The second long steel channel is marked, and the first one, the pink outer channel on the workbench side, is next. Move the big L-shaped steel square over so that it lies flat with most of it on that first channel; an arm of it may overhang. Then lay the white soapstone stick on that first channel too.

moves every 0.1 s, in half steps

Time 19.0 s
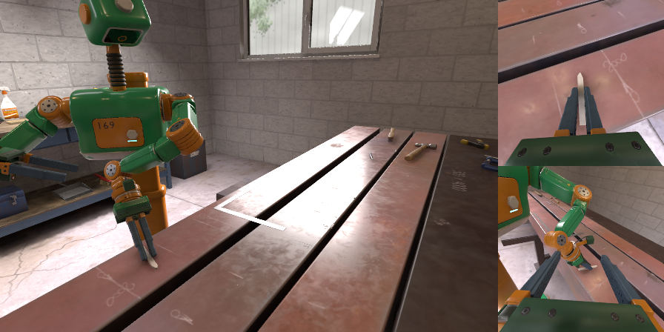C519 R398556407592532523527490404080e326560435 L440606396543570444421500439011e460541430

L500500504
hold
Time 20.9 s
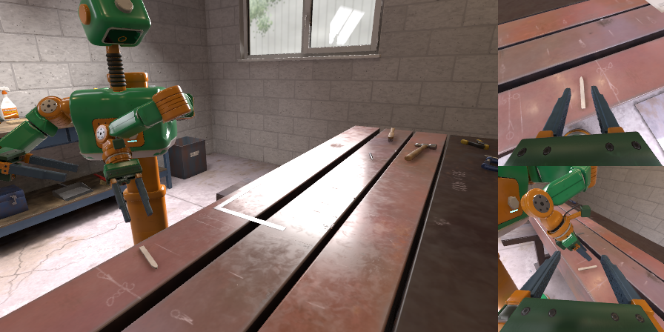C519 R398556407592532523527490404080e326561435 L434584404543571443421499439040e454521428

hold
L501500502
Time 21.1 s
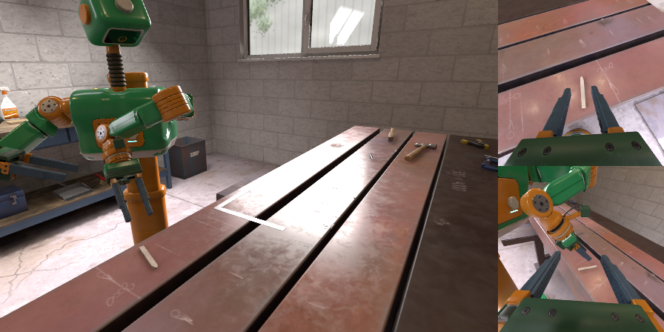C519 R398556407592532523527490404080e326561435 L434584404543571444421499439040e454521428

hold
hold
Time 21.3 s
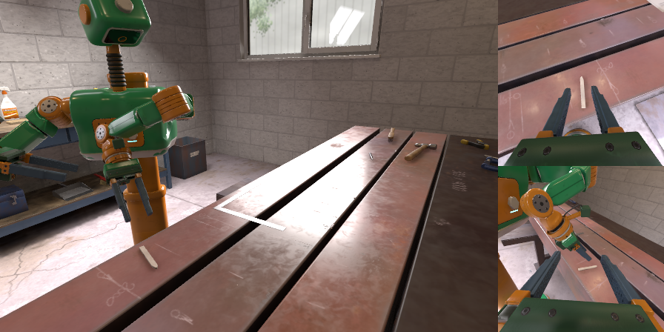C519 R398556407592532523527490404080e326561435 L434584404543571444421499439040e454521428

hold
hold
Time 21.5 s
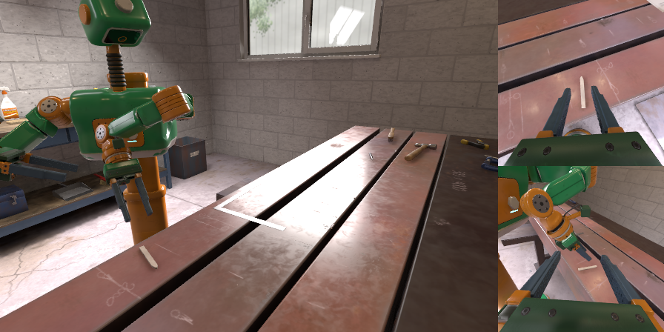C519 R398556407592532523527490404080e326561435 L434584404543571444421499439040e454521428

hold
hold
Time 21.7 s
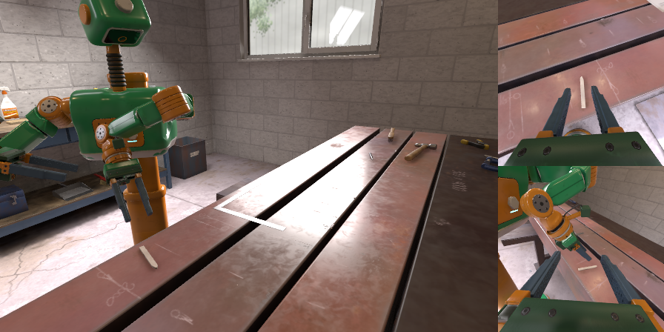C519 R398556407592532523527490404080e326561435 L434584404543571444421499439040e454521428

hold
hold
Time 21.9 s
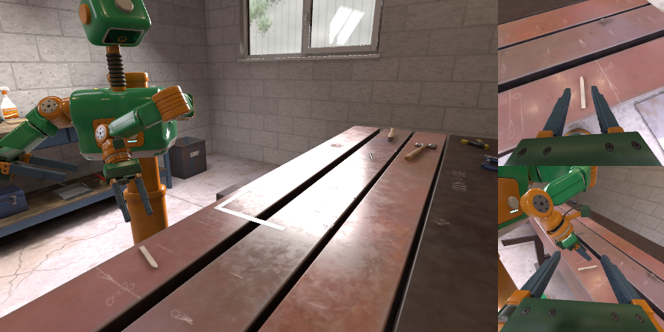C519 R398556407592532523527490404080e326561435 L434584404543571444421499439040e454521428

done
